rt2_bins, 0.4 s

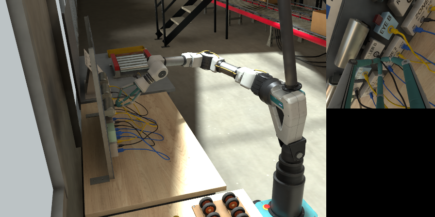R 834 -388 212, 83 0 -55, -55 0 -83, 3, tips 0 -7 198, 8 3 199, -7 2 200. Base. Camera 933 1355 986, -18 -89 -43, -97 23 -7

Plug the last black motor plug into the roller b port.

0 133 125 126 128 105 128 255 128 128 128 128 128 128 128 128 128 128 128 128
